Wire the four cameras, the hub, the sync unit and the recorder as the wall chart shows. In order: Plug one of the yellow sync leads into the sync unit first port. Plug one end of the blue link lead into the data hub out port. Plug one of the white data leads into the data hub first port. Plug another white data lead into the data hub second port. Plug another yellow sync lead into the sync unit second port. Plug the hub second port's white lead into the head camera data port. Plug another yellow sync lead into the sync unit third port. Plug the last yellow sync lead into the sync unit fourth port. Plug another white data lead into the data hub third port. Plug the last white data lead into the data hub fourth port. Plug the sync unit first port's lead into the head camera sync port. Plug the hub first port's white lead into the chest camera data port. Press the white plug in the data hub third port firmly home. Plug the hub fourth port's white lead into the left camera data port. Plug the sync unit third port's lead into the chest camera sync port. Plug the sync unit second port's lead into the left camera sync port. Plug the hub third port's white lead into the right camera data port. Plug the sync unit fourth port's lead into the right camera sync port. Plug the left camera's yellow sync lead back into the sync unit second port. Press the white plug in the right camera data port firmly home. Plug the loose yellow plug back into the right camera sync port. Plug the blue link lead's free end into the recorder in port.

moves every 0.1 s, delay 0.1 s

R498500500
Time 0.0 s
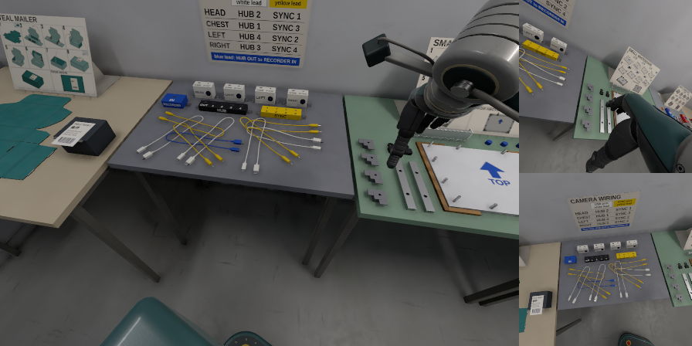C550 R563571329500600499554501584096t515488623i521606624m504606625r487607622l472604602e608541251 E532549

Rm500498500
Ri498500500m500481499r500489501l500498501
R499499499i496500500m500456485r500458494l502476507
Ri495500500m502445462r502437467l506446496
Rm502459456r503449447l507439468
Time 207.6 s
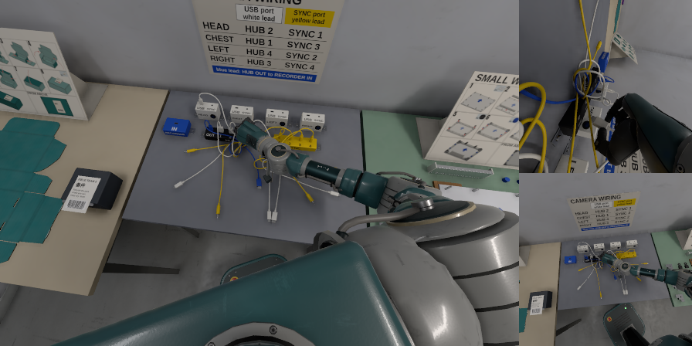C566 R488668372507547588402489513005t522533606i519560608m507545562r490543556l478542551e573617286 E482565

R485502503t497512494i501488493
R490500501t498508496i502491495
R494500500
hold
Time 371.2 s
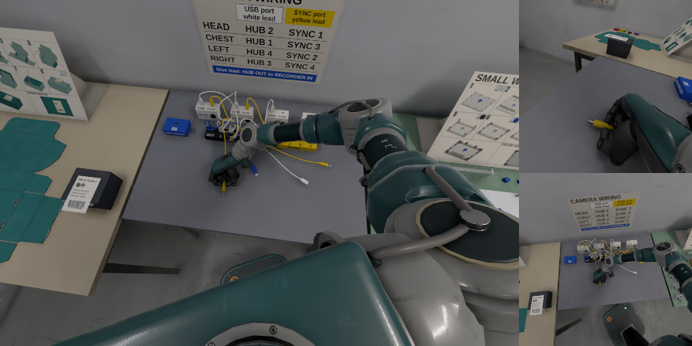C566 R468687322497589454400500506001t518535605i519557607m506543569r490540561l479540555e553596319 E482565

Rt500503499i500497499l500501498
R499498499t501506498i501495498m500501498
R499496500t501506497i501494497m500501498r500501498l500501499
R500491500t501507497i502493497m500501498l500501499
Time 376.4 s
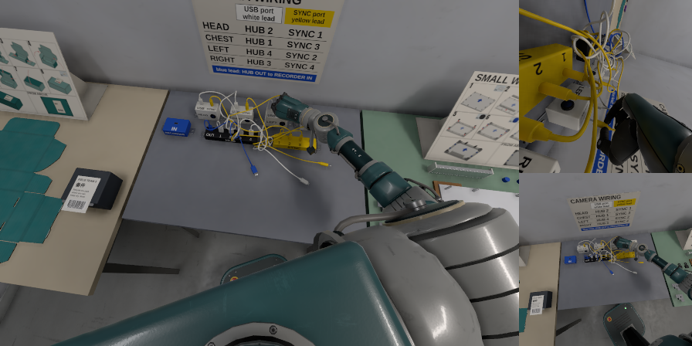C566 R521661392499540592400493502000t518535606i519556608m506545563r490543556l478542551e578618277 E482565

R499506498
R500505498
R499506497
R499506497
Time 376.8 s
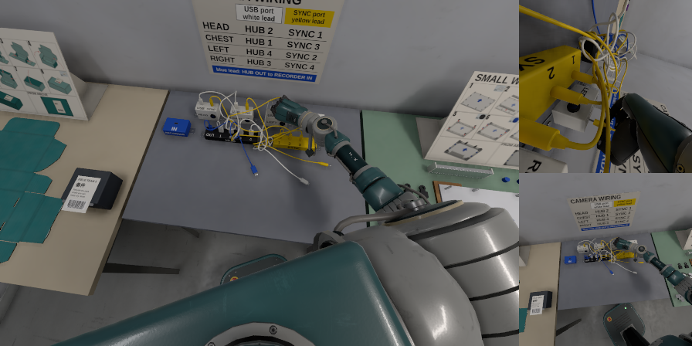C566 R520663392499539592400492502000t518536606i518556608m506545563r490543556l478542551e575620276 E482565

R499506498t502510495i502491494
Rt502511494i502489493
R500503498t503513493i503487492
R500503498t503514492i503486491
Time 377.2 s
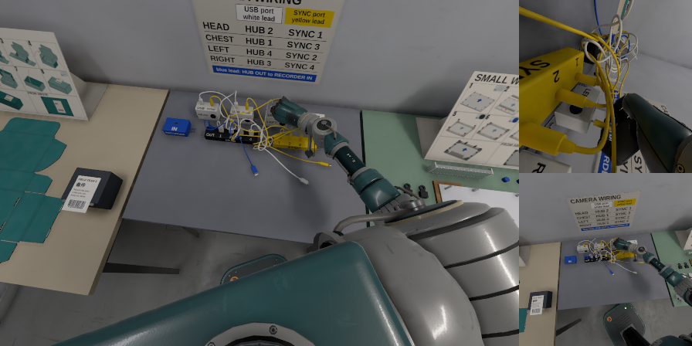C566 R521664392499539592400492502000t517536606i518557608m506545563r490543556l478542551e574621276 E482565

Rt503516491i503485490
hold
hold
R500502498t501508496i501491495
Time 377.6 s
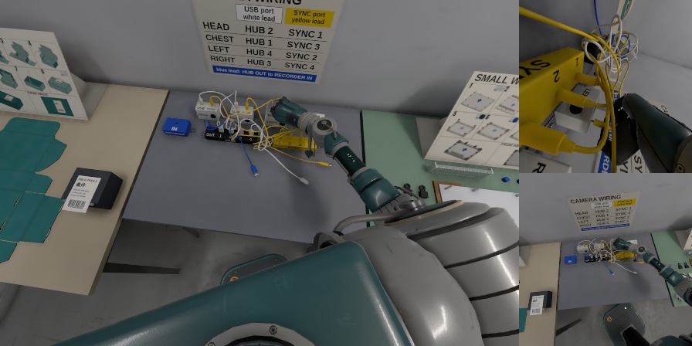C566 R521664392499539592400492502000t518536606i519557608m506545563r490543556l478542551e574621276 E482565

R500501498t499500500i499500500
R499499498t500499500i500501500
R499497498t500498500i500502500
R499494500499499499500t501497500i500502500
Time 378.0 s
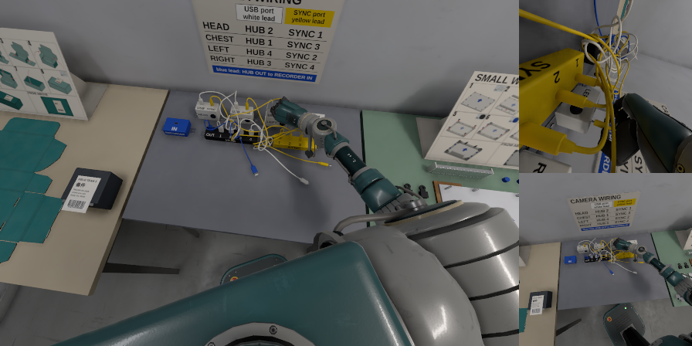C566 R520664391499540592400493502002t517535606i519559608m506545563r490543556l478542551e575621276 E482565

R499491501498499498500t501497501i500502499
R498489501497499498500t500498500i500502500
R498491499497500498500i500502500m500499502r500499501l500499501
Rm500499505r500499502
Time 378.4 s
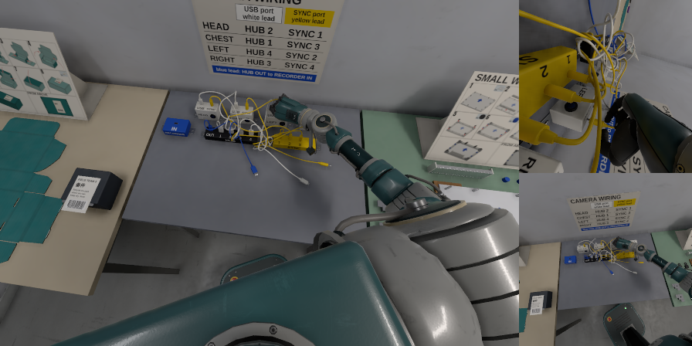C566 R520661392499543590400495502006t518532606i518561608m506545563r490543556l478542551e581616280 E482565

R499497499m500498507r500498506l501498505
Rt500500501m500499507r500499504l500499504
Rt500502501i500497500m500500507r500499508l501498507
Rt500505501i500495500
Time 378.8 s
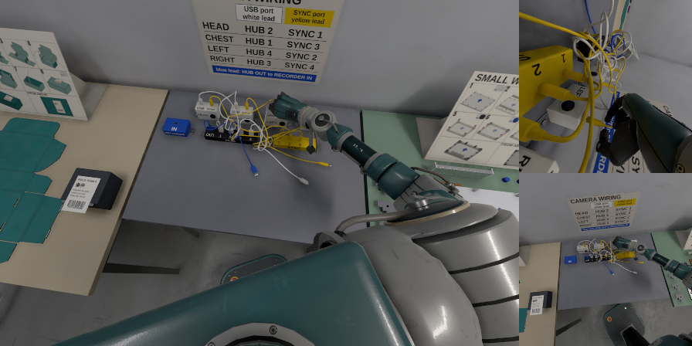C566 R520661392500544590400496502005t517532606i518561608m506543572r490541562l478540556e584612283 E482565

Ri500495500
Ri500495500
Ri500495500
Rt500501500i501495500
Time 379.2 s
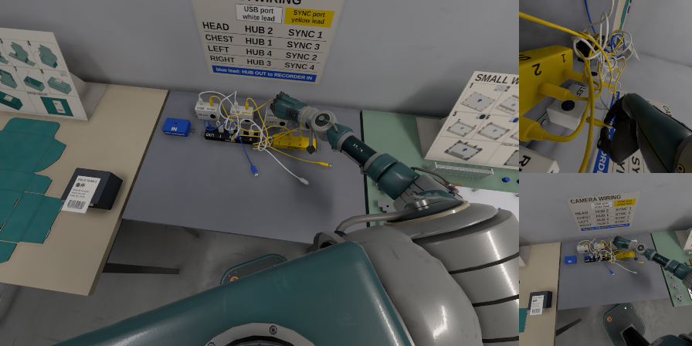C566 R520661392500544590400496502000t517537607i519556608m506543574r490541566l479539559e584612283 E482565

Rt500502499i501495499
Rt500500499i500498499
Rt501504497i501495497m500500498r500500498l500501498
Rt501506496i501494496m500500497r500500497l501500497
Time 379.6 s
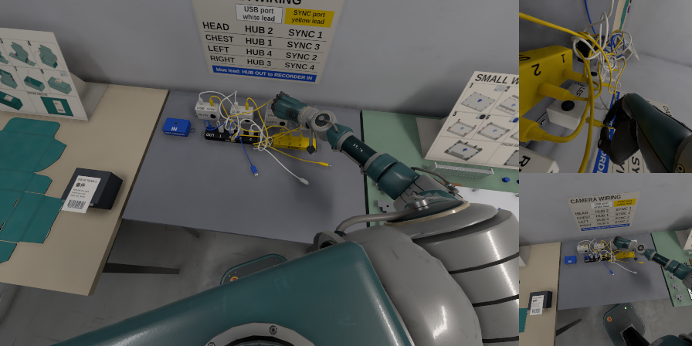C566 R520661392500544590400496502000t517536607i519553608m506544574r490541566l479539559e584612283 E482565

Rt501506497m500500497l501500497
R499500498i501494497m500500497r500500497l501500497
Rm500500497r500500497
Rt501504498i501496498m500500497l500500498
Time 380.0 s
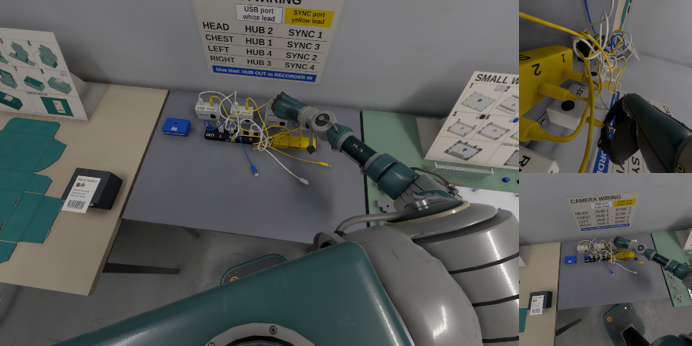C566 R520661392500543590400496502000t518537606i519552608m507544570r490541562l479539555e584612283 E482565

Rt501505498i501495498m500500497r500500497l500500498
R500502499t501506497i501494497m500500497l500501498
R500505498t501507497i501493496m500500497r500501497l500501498
R499507498t501508496i502492495m500500497
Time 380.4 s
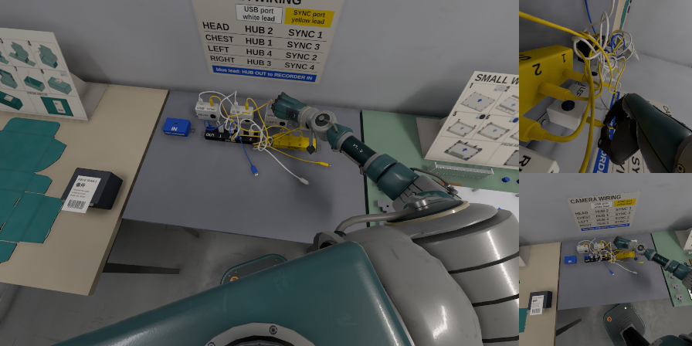C566 R520661392500543590400495502000t517537606i519552608m507544566r490541559l479540553e583613282 E482565

R499509497t502509496i502491495m500500497r500501498l500501499
R499510497t502509496m500501498l500501499
R500511497i502491495r500501498
R500512497m500501499l500501499
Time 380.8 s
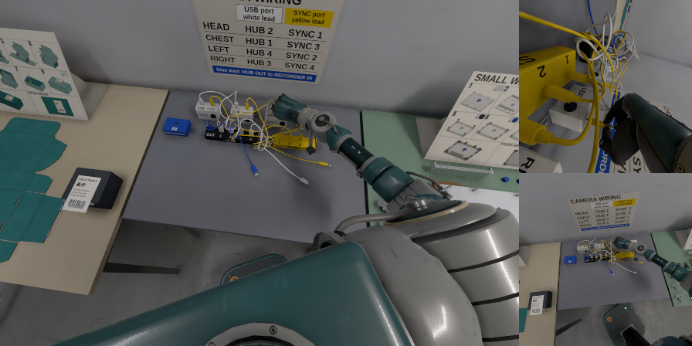C566 R520662393500543590400495502000t515538605i519552608m507544563r490542557l478541552e581615282 E482565

R500512497
hold
hold
hold
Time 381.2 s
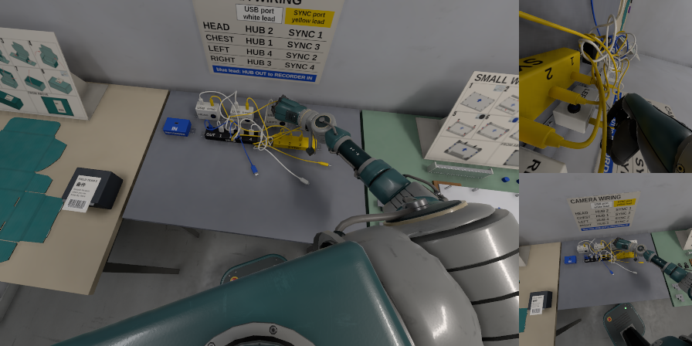C566 R520664393500543590400495502000t514538605i519553608m507545563r490542556l478542551e580616281 E482565

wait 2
Rr499501500
R500505497t504503498i501496496m500500502r500499502l500499501
R500503497t504496501i500506499m500499507r500499503l501499503
R499501497t504498501i500504499m500497508r500499506l501498507
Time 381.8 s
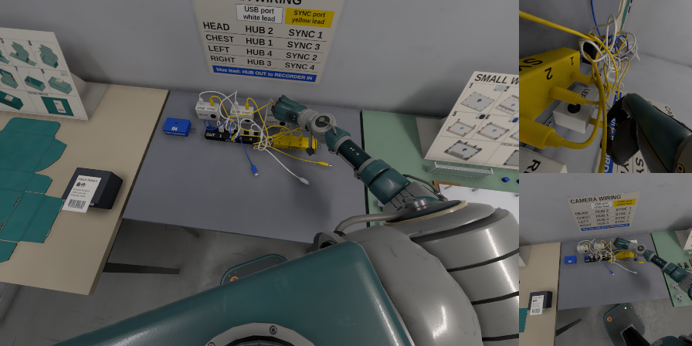C566 R521664392500543590400495502000t514538605i519554608m507545564r490542557l478541551e580616281 E482565

R499497498t502493502i499509500m499499508r500499505l500499505
R499493498t500489502i498513500m499500506l500499503
R499491498t499485501i497518500m500500502r500500502l500500502
R498491497t498484502i498517502m500500502r500500502
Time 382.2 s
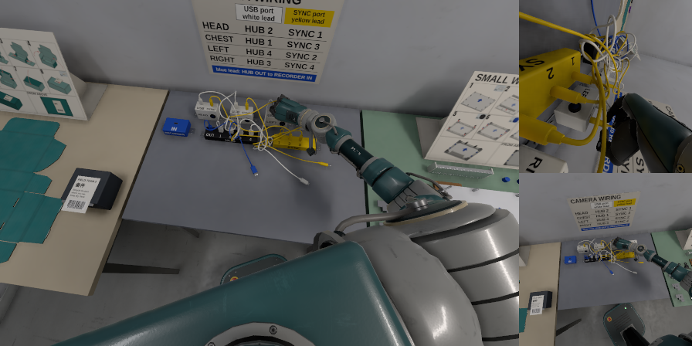C566 R521663391500544590400496502011t517529607i517567608m506543573r490541562l478540557e582614281 E482565

R498492498t498486508i498514508r500500502
R499493498t497488508i499508508r500500502l500500501
R499494498r500500502
R498494497i499503502
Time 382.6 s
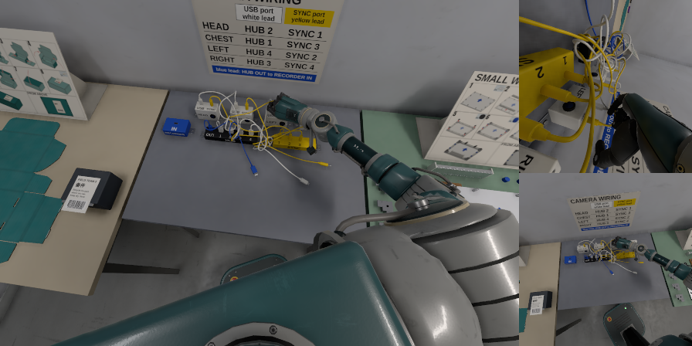C566 R521660391500544590400496502036t515511615i516582615m506543575r490541565l478540559e585611283 E482565

R498495496i499503501
R499495496t501500500
R498495495
R499494494
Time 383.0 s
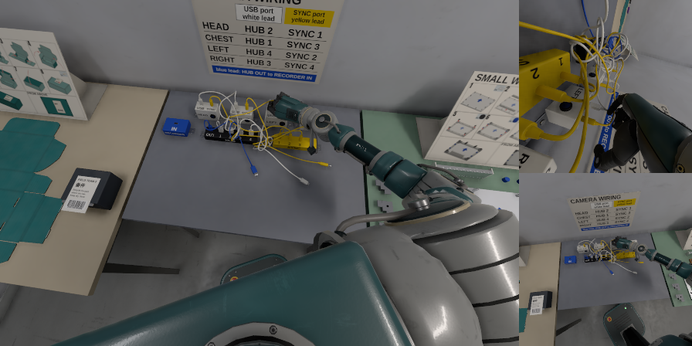C566 R520659390500544590400496502040t514509615i515585617m506543575r490541566l478540559e588608284 E482565

R499495493
R498494493i500499500
R497493492
R498492489t500503496i500497496
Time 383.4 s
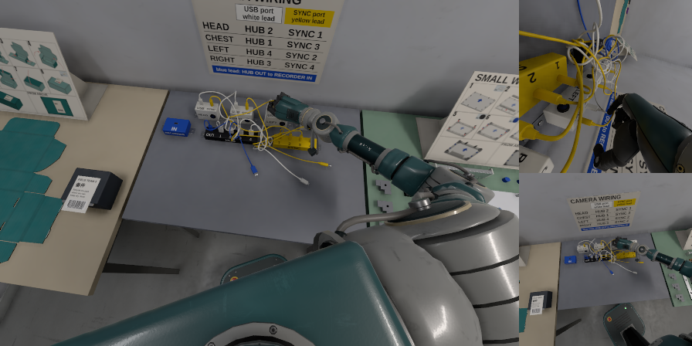C566 R520657388500543590400496502040t515509615i515585617m506543575r490541566l478540559e592603286 E482565

R498491486t501508491i501492491
R498490484t502512492i502489492e514478506
R499489482499499500500t502511495i502490495e514476506
R499489481497497500500t501510499i501491499e514477504
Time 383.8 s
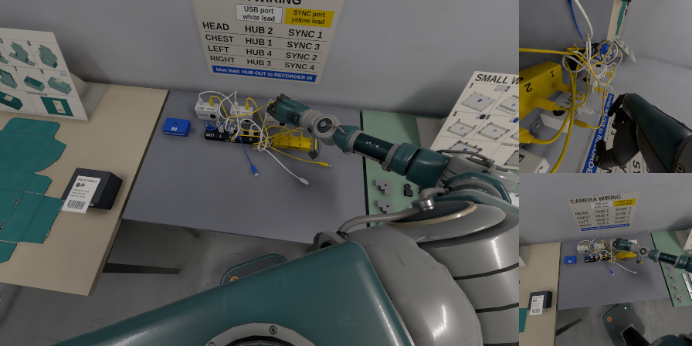C566 R520654382500544590400496502025t516519607i516574608m506543575r490541566l478540559e597594288 E482565

R499490481493495499500t501509500e514476504
R500491481491494499500t501506500i501495500e513474505
R501492483488492499500t500499500i500499500
R501494483486490499500t500496498i501495498m500500498r500500499l501500500
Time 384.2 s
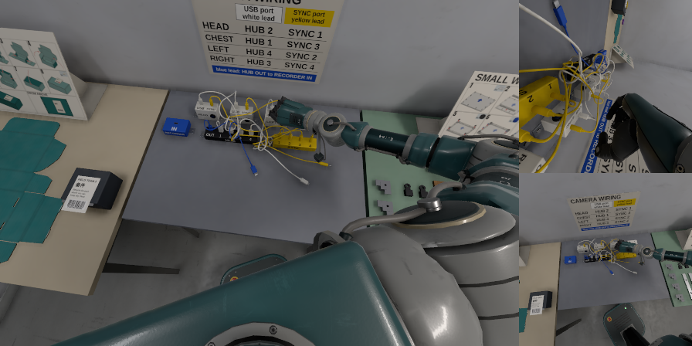C566 R521651375494552585400496496011t517529607i517567608m506543575r490541566l478540559e603583291 E482565

R501495484484489498500t500499500i500497500m500501500r500499500l501500501
R501497483484489497500t500503500
R502498484484489496500m500500501
R503502483483489496500t500501499i500497499
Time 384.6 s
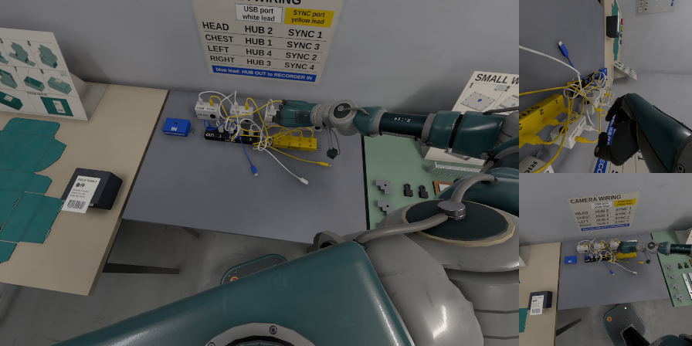C566 R521650369486568572401497483012t517527607i518564608m506544574r490540566l479539560e604572295 E482565

R503505484483490495500t500504498i501494498m500500497r500501498l500500498
R503508483484490495500t500499500i500499500m500501500r500501500l500499500
R502509484485489494500t500501501i499502501m500500501
R502511483485489494500i499503501m500500502r500500501l500500501
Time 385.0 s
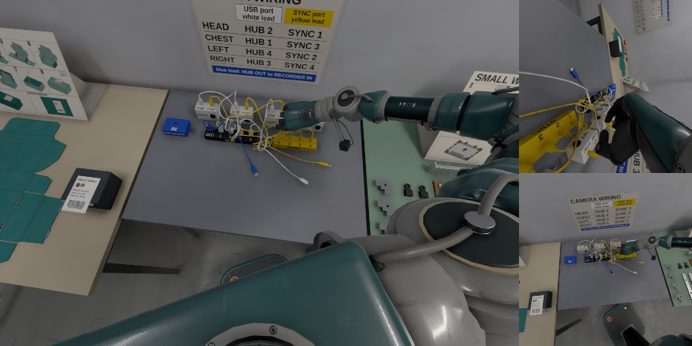C566 R523652362481583552405497470007t517530605i518560607m506544572r490540565l479539559e603567299 E482565

R502511484485490493500i500502500
R502511483485490493500
R502511483485489492500
R502511483486489491500
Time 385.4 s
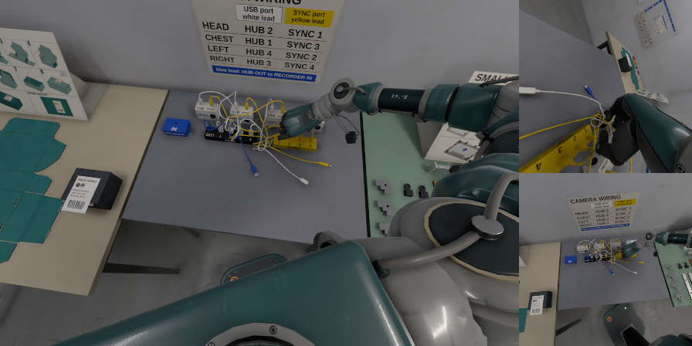C566 R524658353483595527411497454008t517530607i518564608m506543574r490540566l479539560e598568305 E482565

R502511483486490490500
R502511484487490490500
R502511483487490490500
R503511483487490490500
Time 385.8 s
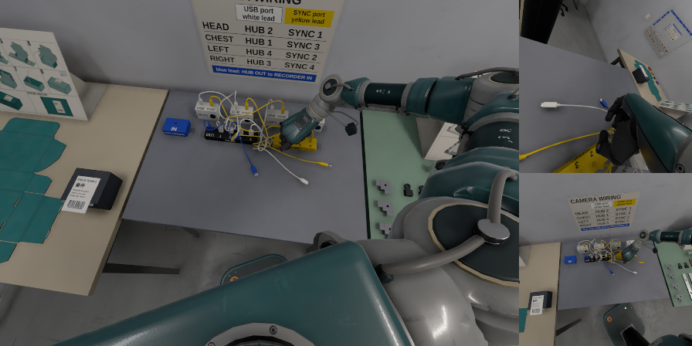C566 R526663347492599509417498444008t517531607i518564608m506544574r490540566l479539560e593570310 E482565

R503510483487490489500
R502509483488489488500
R502508482488489488500e475504516
R502507482489490488500
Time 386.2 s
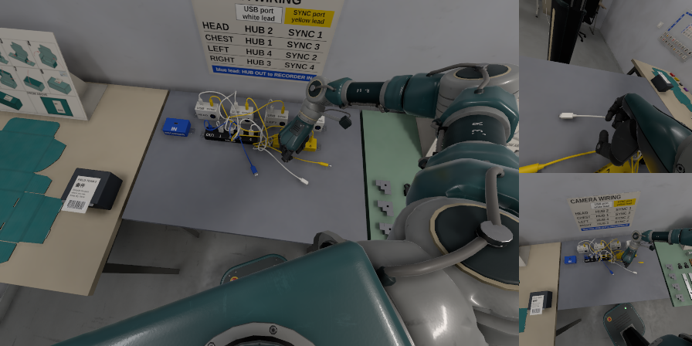C566 R528667339509599489428499431008t517531607i518564608m506544574r490540566l479539560e582573317 E482565

R502507483490490488500
R502509483490490488500
R502511485492492489500
R503513488494494491500
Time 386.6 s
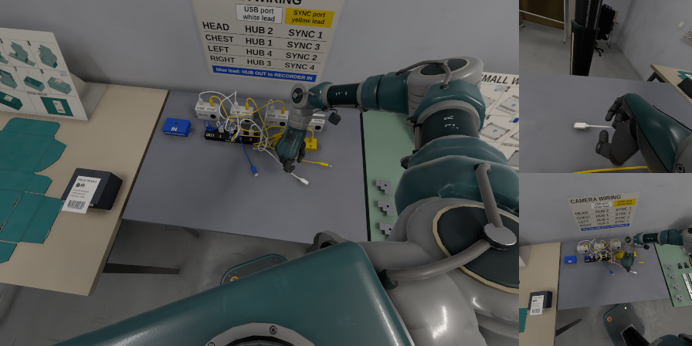C566 R530671332528593477438499421008t517531607i518564608m506544574r490540566l479539560e572576322 E482565

R502513491496496493500
R502513493498497496500
R501510496499498498500
R500507498
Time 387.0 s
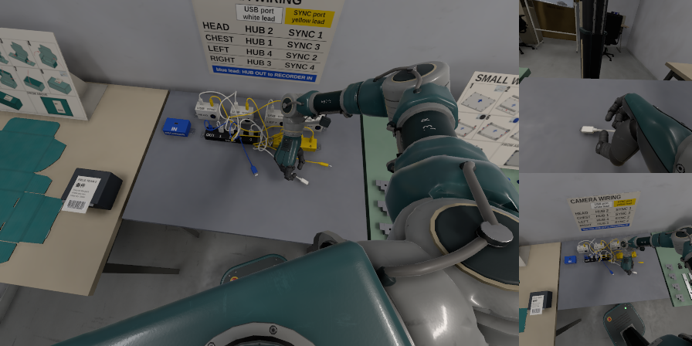C566 R532676328537589474443500418008t517531607i518564608m506544574r490540566l479539560e567580323 E482565

hold
hold
hold
hold
hold
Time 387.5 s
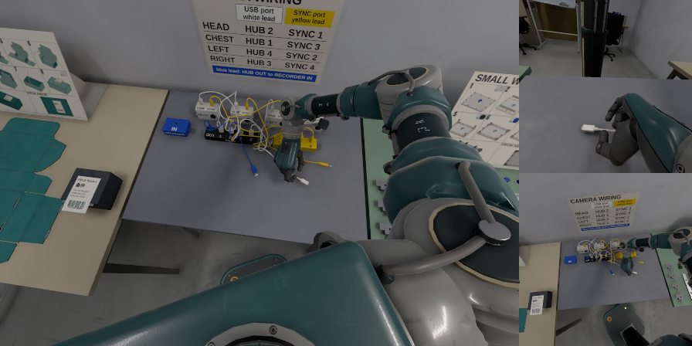C566 R531677328537589474443500418008t517531607i518564608m506544574r490540566l479539560e567581323 E482565

R501500497502499502500
R503501496503497504500
R506502495505493507500
R508503494506491510500
R509505493506491510500
